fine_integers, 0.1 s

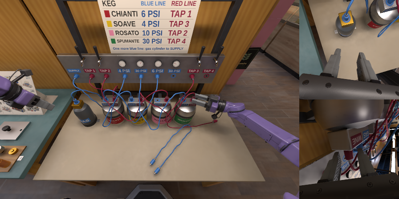R 595 -268 233, 50 86 -12, -87 50 0, 38. L 456 477 329, 31 -15 -94, -42 -91 1, 38. Base. Head 1 48. Camera 129 1 738, 67 1 -74, 1 -100 0
59475,-26751,23296,-8756,15197,7758,3824,45638,47744,32950,29472,-6392,5186,3834,0,0,0,101,8380

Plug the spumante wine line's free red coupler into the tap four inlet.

59241,-27150,23284,-8750,15208,7763,3825,45651,47742,32943,29473,-6391,5182,3834,-2,1,2,99,8379
